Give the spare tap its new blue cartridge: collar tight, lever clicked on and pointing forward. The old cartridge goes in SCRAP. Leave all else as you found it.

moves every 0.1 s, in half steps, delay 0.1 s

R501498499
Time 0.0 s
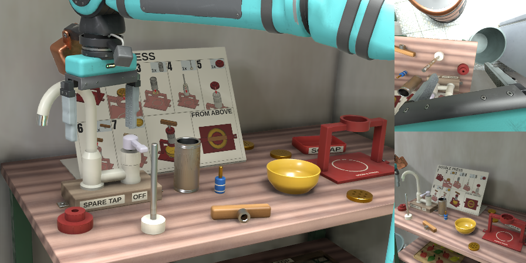C517 R463577495500600500428500431110

E507510
E524535
E546569
E566599
E577615
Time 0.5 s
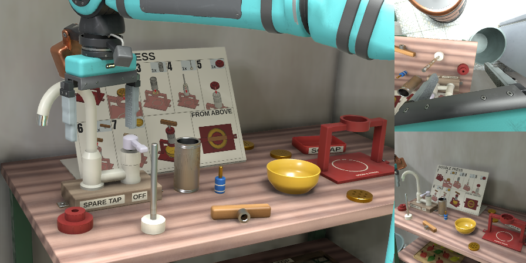C517 R463577495500600500428500431110

E576612
E562592
E539558
hold
hold
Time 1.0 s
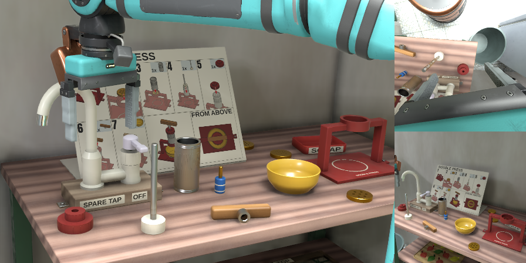C517 R463577495500600500428500431110

hold
hold
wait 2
R507498510500502500460
R515500525500504500460
R525504552500508500460
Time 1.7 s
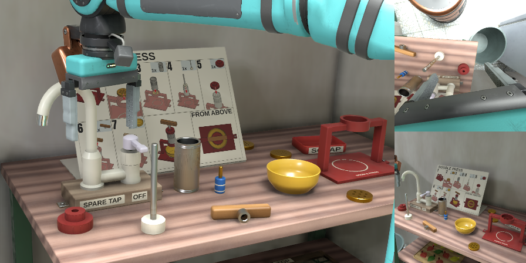C517 R464578497500600500427500431089

R533508575500512500464
R540512599500516500500
R544514610502516501500
R541516617502516501500
R537518618501516498500
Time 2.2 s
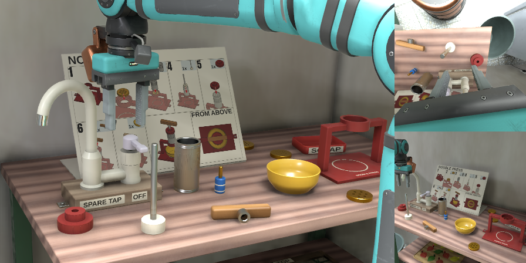C517 R472580517500600499421499439053

R528522620501516498500
R516524621501516498500
R497524613503516499500
R478522599503514499500
R469516570502510501500
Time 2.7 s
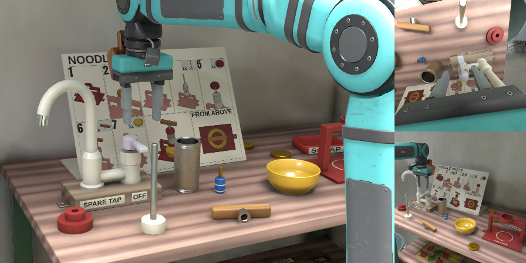C517 R475586545500600499413500451053

R471510543502506501500
R481502519
R492500507
R497498501
hold
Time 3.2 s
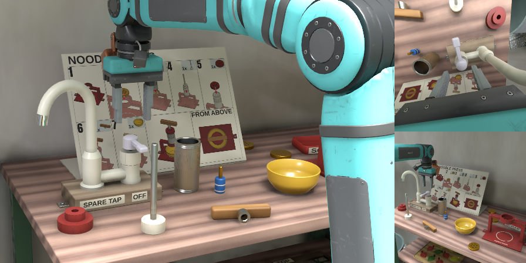C517 R470588553500600500411500454053

hold
hold
hold
R502494496
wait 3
R499508497
R497520496498502499500
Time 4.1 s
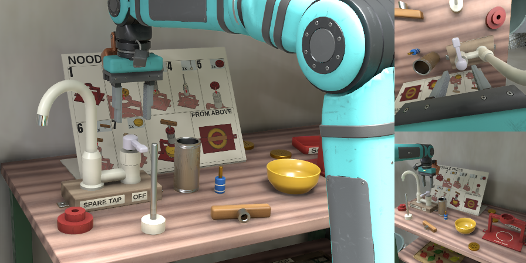C517 R470588553500600500411500454053

R495538497
R496552498
R498552499
R501542498
R501528498
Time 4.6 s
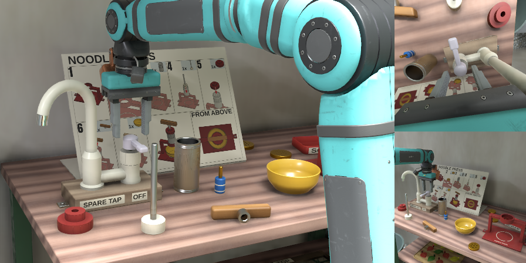C517 R469598553500600499411500454053

R501518498
R501508498
hold
hold
R501498498502500501460
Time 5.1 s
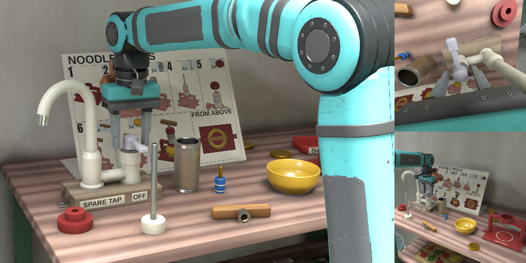C517 R469602553500600499411500454053

R501498498500500500460
R499498497500500500460
R501498498500500500469
hold
R501496498
hold
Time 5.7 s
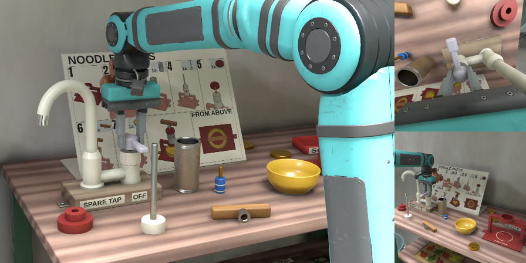C517 R469602553500600500411500454030

hold
hold
hold
R501494498
R501490498
R501484498
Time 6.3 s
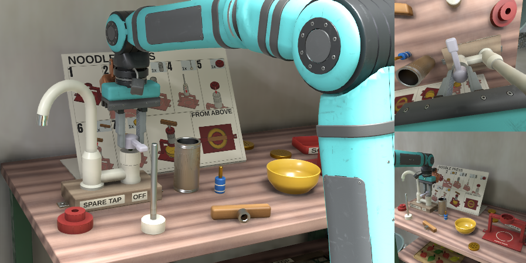C517 R469602553500600500411500454030

R501480498
R501474498
R501468498
R501464498
R502460496
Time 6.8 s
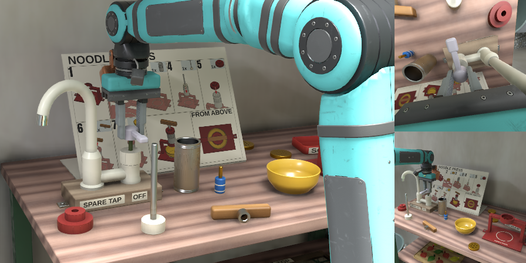C517 R469595553500600500411500454030

R512460490504496502500
R526460484505494503500
R551476468509490505500
R571498456511488506500
R581526449510488506500
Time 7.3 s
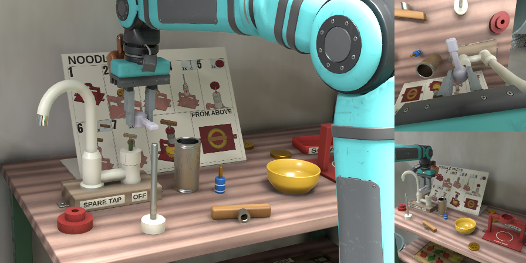C517 R476589549498600503413500450030

R582546448510488506500
R574566452509490505500
R565578451508490505500
R551588452507492504500
R537594453505494503500
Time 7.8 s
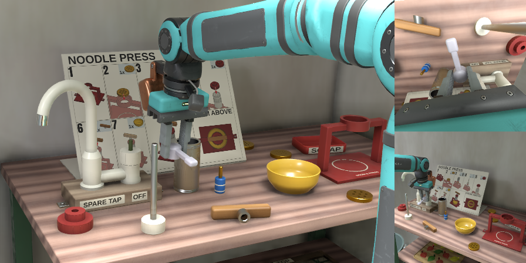C517 R493603538492599511418499443030

R524594463503496502500
R514588473504496501500
R506570485
R502552491502498501500
R501532496
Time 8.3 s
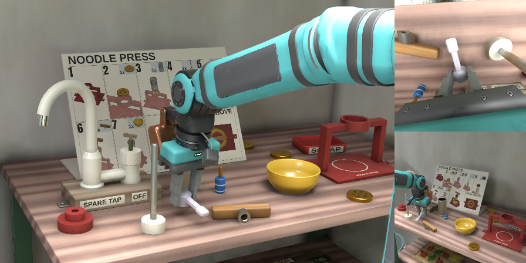C517 R497624531490599513420500440030

R501520498
R501508498
hold
hold
R500498500500500500522
hold
